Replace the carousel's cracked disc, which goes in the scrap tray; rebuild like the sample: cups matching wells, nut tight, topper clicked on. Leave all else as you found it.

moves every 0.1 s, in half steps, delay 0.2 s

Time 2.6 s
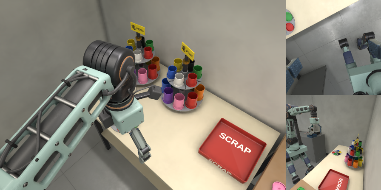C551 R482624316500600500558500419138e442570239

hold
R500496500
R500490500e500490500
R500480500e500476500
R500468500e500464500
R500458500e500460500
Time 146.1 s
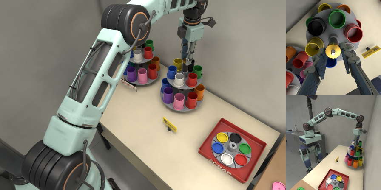C551 R539651427499600500529500404031e486565360

R506502501500616498500
R506502499498612498500
R506502499498612498500
R506502499498612498500
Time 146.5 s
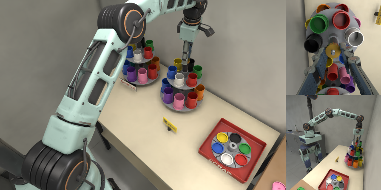C551 R539651428499600501439500421031e482566363

R506502499498614498500
R503502497498608498514
R503500497500570498500
R502500500500530500500
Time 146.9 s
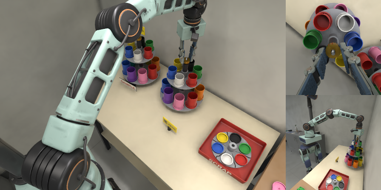C551 R539651428500600500400500492031e480568365

R500500500500508500500
R500500500
hold
hold
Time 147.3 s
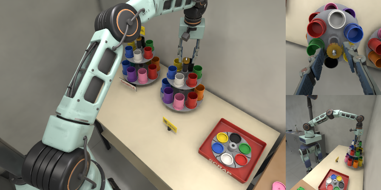C551 R540651428500600500401500516045e480568365

hold
hold
R500502500
hold
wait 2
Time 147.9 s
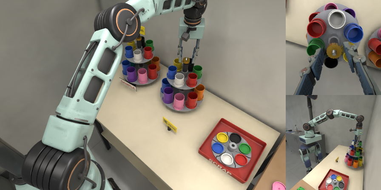C551 R539651428500600500401500515045e480568365

R498500500500452500500
R498500500500402500500
R500500500500382500500e509494494
R502500500500380500500
R500500500500382500500
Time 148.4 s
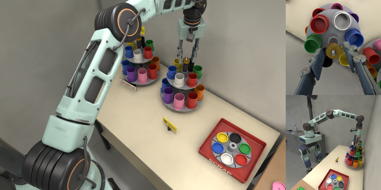C551 R539651428500600500405500469045e481567364

R500500500500382500500
R500500500498382502500
R498500500498380502500
R500500500500380500500
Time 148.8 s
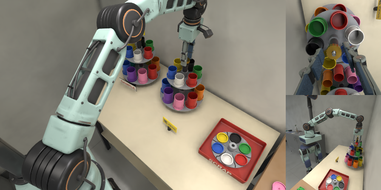C551 R539651428500600500454500411045e483566362

R500500500502380500500
R500500500500380500500
R500500500500382500500
R500500500500382502500
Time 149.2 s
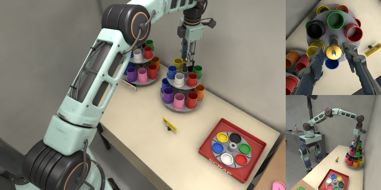C551 R539651428500600500541500409045e486565360

R500500500498380500500
R500502500500382500500e509500496
R498502500500382502500
R498500500500384500500
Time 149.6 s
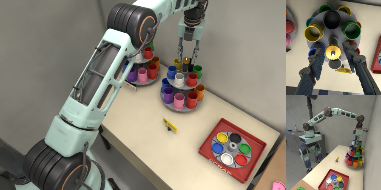C551 R539651428500600500599500487045e490564357

R500500500500382500500
R500500500500378500500
R500500500500382500500
R500500500500382500500
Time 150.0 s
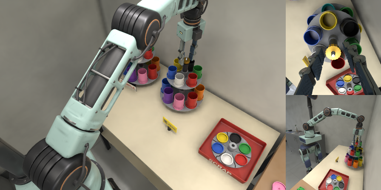C551 R539651428500600500579500561045e493564355

R500500500500380502500
R498500500500382502500
R500500500500390500473
R500500500500428500500
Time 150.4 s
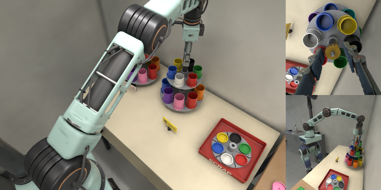C551 R539651428500600500491500600045e498565352

R500500500500468500500
R500500500500492500500
hold
hold
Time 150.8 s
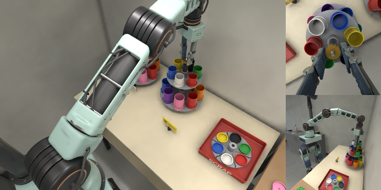C551 R540651427500600500449500586032e499566352

hold
hold
R498500502500550500500
R498500502500600500500
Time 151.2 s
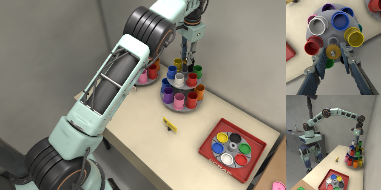C551 R540651427500600499449500586031e499566352

R498500502500616500500
R498500502500618498500
R498500502500620498500
R500500502500618500500
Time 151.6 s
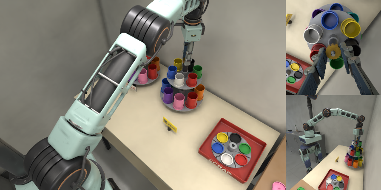C551 R539651427500600500504500600031e497565353

R500500502500622500500
R500500502500620498500
R500500502500620498500
R500500502500620500500
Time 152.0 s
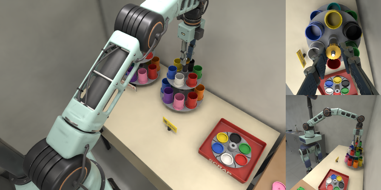C551 R539651427500600500587500550031e493565356

R500500502500622498500
R500500502500618498500
R500500502500620498500e477502515
R502500502500622498500
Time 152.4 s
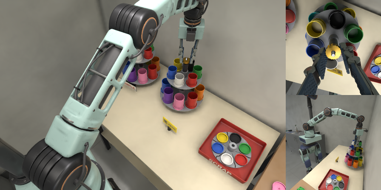C551 R539652428500600500593500464031e490565358

R502498502500622498500
R502498502500620498500
R502498502500620498500
R502498502500620498500
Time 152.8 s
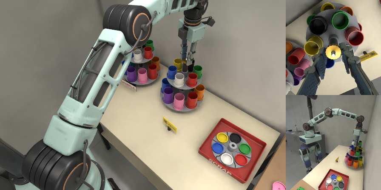C551 R539652428499600500540500408031e486565360

R502498502498622498500
R502498502498618498500
R502498502500618498500
R502498502500620498500
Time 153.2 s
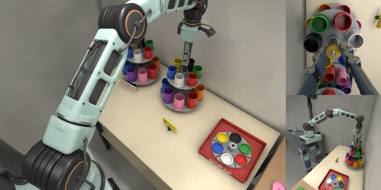C551 R539652428499600500453500412031e483566362

R502498502500620498500
R502498502500612498514
R502498502500572498500
R502498500500530498500
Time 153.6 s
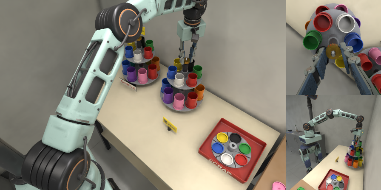C551 R539652428500600500402500482031e480568364

R502502498500510500500
hold
R500500500
hold
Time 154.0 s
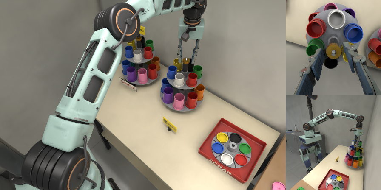C551 R539652428500600500401500516045e479568365

hold
hold
R500500500500450500500
R500500500500400500500e507496494
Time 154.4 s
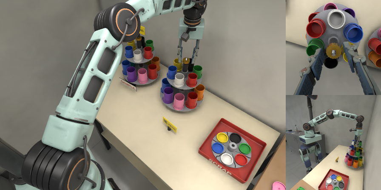C551 R539652428500600500401500516045e479568365

R502500500500382500500
R500500500500382500500
R500500500500378500500
R500500500500382500500
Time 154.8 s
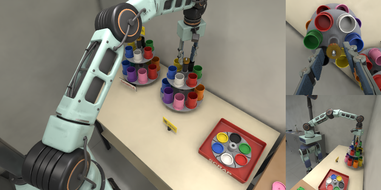C551 R539652428500600500414500448045e482567363

R500500500498380500500
R500500500498384500500
R500500500500384502500
R498500500500382502500
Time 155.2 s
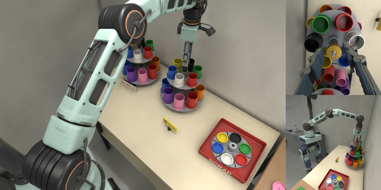C551 R539652428500600500487500401045e485566361

R500500498500382500500
R500500500500380500500
R500500500500380502500e511498494
R500500500500382500500
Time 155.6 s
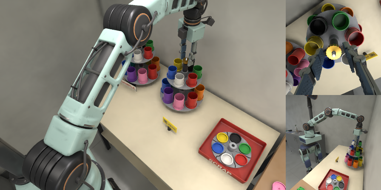C551 R539652428500600500569500428045e488565358

R498502500500380500500
R500500500500378500500
R502500500500382500500
R498500500500384500500
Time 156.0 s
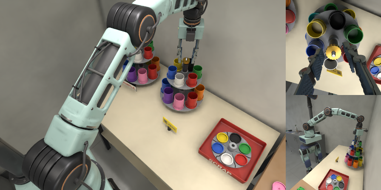C551 R539652428500600500600500509045e491564356

R498500500500380500500
R500500500500382500500
R500500500500382502500
R500500500500380502500
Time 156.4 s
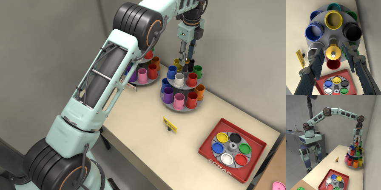C551 R539652428500600500556500583045e495564354

R500500500500380500500
R500500500500390500473
R498500500500426500500
R500500500500468500500
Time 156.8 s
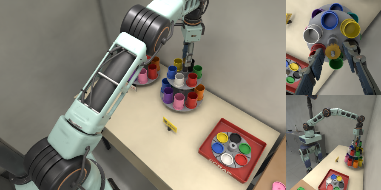C551 R539652428500600500471500596045e498565352

hold
R498500502500498500500
hold
hold
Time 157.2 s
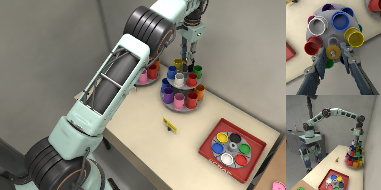C551 R539652427500600500449500586031e499566352

R498500502500550500500
R498500502500600500500
R498500502500618500500
R498500502500620500500
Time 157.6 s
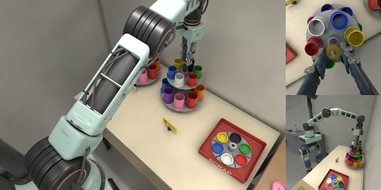C551 R539652427500600500471500596031e498565352

R500500502500622498500
R500500502500622498500
R500500502500622498500
R500500502500620500500
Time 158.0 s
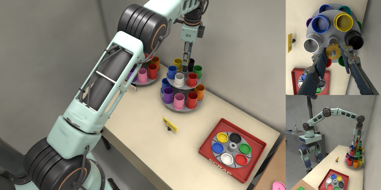C551 R539652427500600500556500583031e494564354

R500500502500618500500
R500500502500618498500
R500500502500620498500e477502515
R500500502500622498500
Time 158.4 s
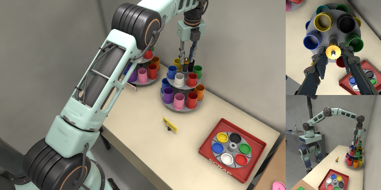C551 R539652428500600500598500518031e492564356

R500500502500618498500
R500500502500620498500
R502500502500618498500
R502500502500620498500
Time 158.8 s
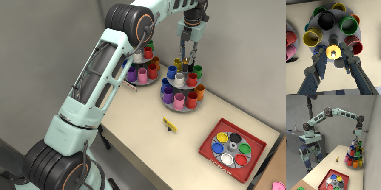C551 R539652428499600500568500426031e487565359

R502500502500618498500
R502500502500618498500
R502500502498622498500
R502500502498618498500
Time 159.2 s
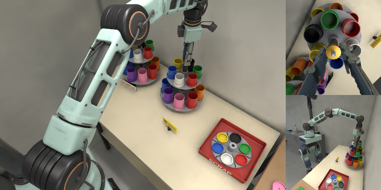C551 R539652428499600500497500400031e485565361

R502498502500618498500
R502498502500618498500
R502498502500620498500
R502498502500612498514
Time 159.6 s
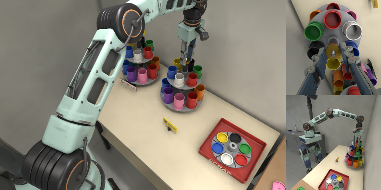C551 R539652428500600500420500441031e482567363

R502498502500574500500
R502498502502532500500
R502502498500510498500
hold
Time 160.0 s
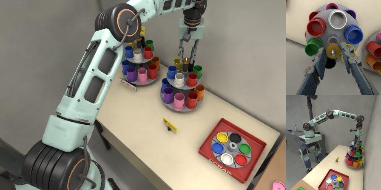C551 R539652428499600500401499511037e480569365

hold
hold
hold
hold
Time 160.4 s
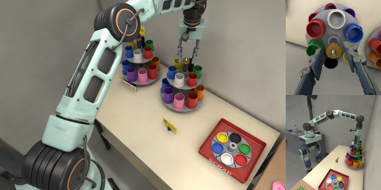C551 R539652428500600500401500516045e479568365

R500500500500450500500e502500500
R500500500500400502500
R500500500500382502500
R500500500500380500500
R500500500500380500500
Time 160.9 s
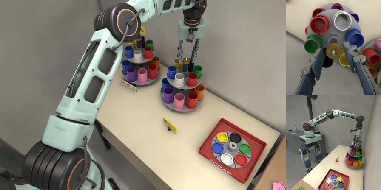C551 R539652428500600500405500469045e481568364

R500500500500382500500
R502500500500380500500
R500500500500378502500
R498500500500382502500
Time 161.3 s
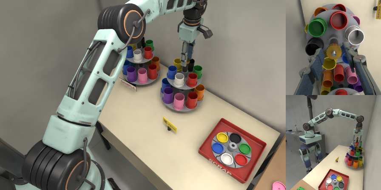C551 R539652428500600500465500406045e484566361

R500500500500382500500
R498500500500382500500e507496494
R500500500500380500500
R498500500500382500500
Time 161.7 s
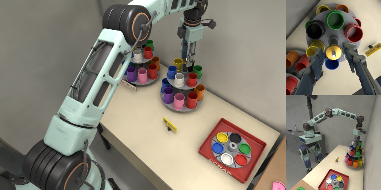C551 R539652428500600500551500414045e487565359

R500500500500380500500
R500500500500382500500
R500500500500382500500
R500500500500382500500
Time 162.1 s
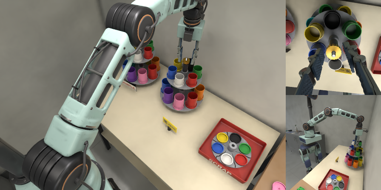C551 R539652428500600500599500487045e490564357

R500500500500382500500
R500500500498380500500
R500500500498382500500
R498502500500382502500
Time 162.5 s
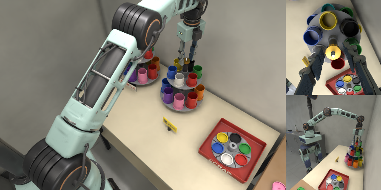C551 R539652428500600500572500569045e494565355

R500502500500382502500
R500500500500382500500
R500500500500390500473
R500500500500426500500
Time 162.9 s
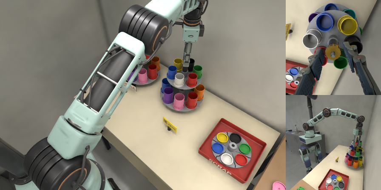C551 R540652428500600500492500600045e498566352

R500500500500468502500
hold
R498500502502498500500
hold
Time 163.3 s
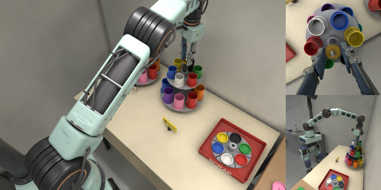C551 R540652428500600499449501586032e499566352

hold
hold
hold
R498500502500550500500
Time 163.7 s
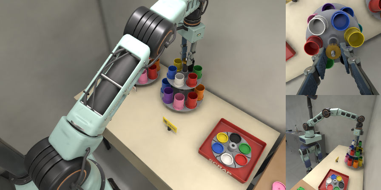C551 R540652428500600500448500586031e499566351

R498500500500600500500
R498500502500620500500
R498500502500622500500
R498500502500622500500
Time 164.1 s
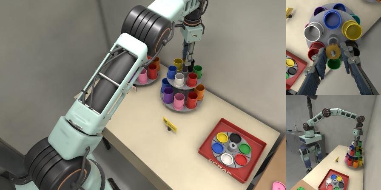C551 R540652427500600500503500600031e497565353

R498500502500618500500
R498500502500620500500e477496515
R498500502500622500500
R500500502500618498500
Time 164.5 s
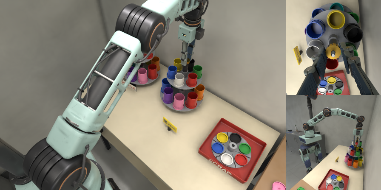C551 R539652427500600500574500568031e495565354

R500500502500622498500
R500500502500620498500
R500500502500618498500
R500500502500620498500
